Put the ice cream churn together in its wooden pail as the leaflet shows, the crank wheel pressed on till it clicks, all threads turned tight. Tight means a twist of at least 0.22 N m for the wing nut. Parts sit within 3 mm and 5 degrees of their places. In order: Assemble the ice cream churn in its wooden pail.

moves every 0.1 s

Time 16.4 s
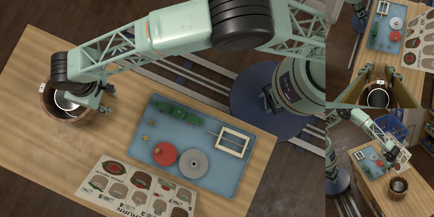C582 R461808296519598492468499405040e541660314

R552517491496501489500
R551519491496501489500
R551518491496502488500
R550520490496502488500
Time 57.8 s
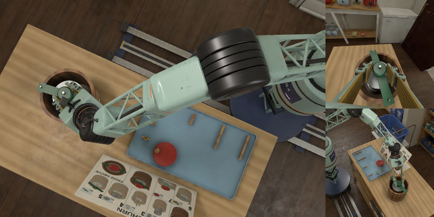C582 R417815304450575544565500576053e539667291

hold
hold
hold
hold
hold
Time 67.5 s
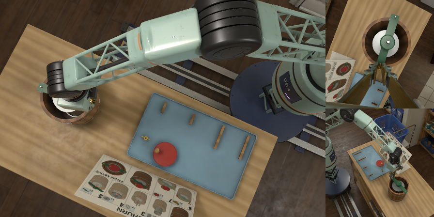C582 R439815299500600500517500599015e536665311

R500501500500534500500
R500501500500539500500
R500501500500539500500
R499501500500540500500
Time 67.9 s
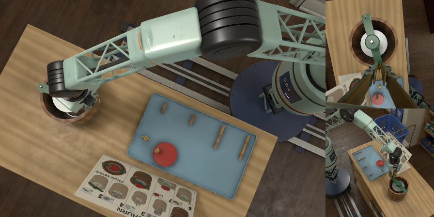C582 R439815299500600500570500571015e537665312

R499501499500539500500
R499501499500539500500
R499501499500539500500
R499501499500539500500
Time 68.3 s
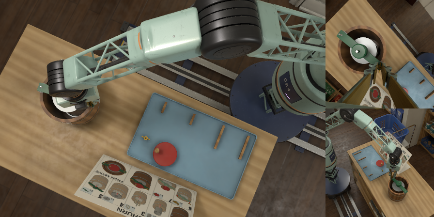C582 R439815299500600500598500518015e536665312

R499501499500540500500
R499501499500540500500
R499501499500539500500
R499501499500539500500
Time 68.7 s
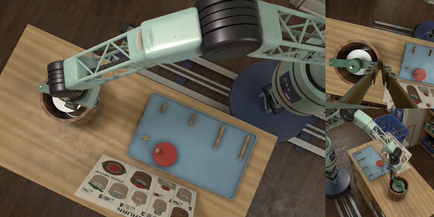C582 R439815299500600500591500458015e537665311

R498501499500539500500
R498501499500539500500
R498501499500539500500
R498501499500539501500
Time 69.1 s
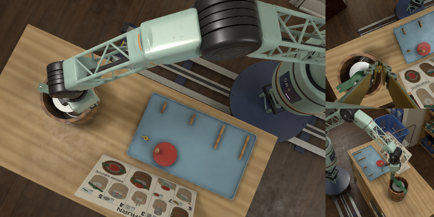C582 R439815299501600500551500414015e536665311

R498501499500539501500
R498501499500539501500
R498500500500540500500
R498500500500539501500
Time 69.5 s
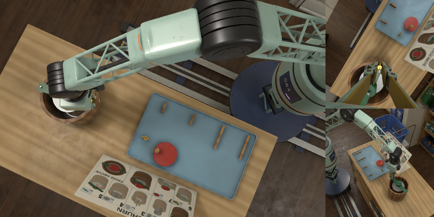C582 R439815299501600500492500400015e536665311

R498500500500539501500
R498500500500539501500
R498500500500539500500
R498500500500539500500
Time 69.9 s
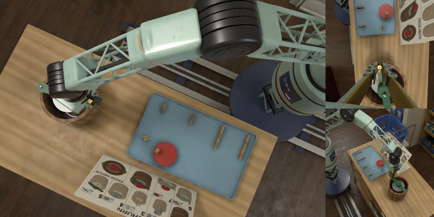C582 R439815298501600500436501423015e536665311

R498500500500539501500
R498500501500540501500
R498500501500540501500
R498500501500539500500
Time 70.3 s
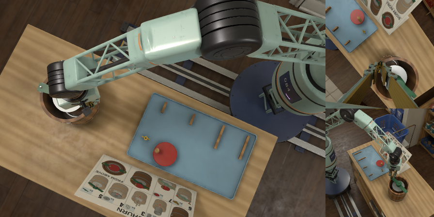C582 R439816298500600500403500474015e537665311

R498500500500539500500
R499500501500539501500
R499500501500539501500
R499500501500539500500
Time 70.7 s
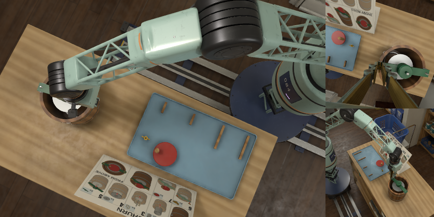C582 R439816298500600500406500534015e537665311

R499500501500539500500
R499500501500539500500
R499500501500540500500
R499500500501539500500
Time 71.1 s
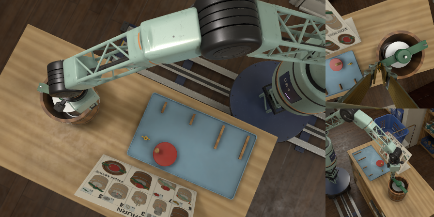C582 R439816298500600500443500582015e537665312

R499500500501535500500
R499500500500523500500
R500500501499511501529
R499500500500505501500
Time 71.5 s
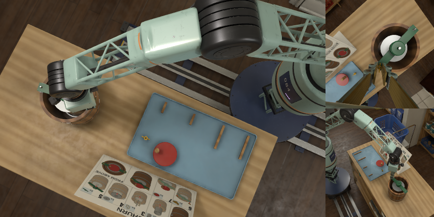C582 R439816299500600500470500596022e537665312

hold
hold
R501500501
hold
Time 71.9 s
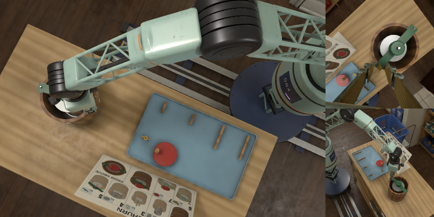C582 R439816299500600500471500596044e537665311

R500500500
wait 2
R500500500500483500500
R500500500500466500500
R500500500500461500500
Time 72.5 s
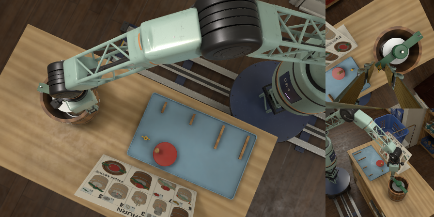C582 R439816299500600500448500585044e537665311

R500500500500461500500
R500500500500461500500
R500500500500461500500
R500500500500461500500
